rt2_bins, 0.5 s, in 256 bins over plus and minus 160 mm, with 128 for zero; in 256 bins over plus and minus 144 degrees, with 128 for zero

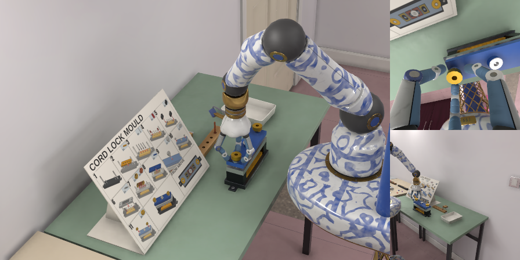R 408 25 114, 0 0 -100, -72 -69 0, 42, tips 0 -29 146, 25 14 147, -26 15 146. Base. Camera -193 1316 1209, 41 -71 -57, -88 -46 -5

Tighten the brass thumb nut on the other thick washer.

0 128 128 128 128 128 184 180 128 128 128 128 128 128 128 128 128 128 128 128
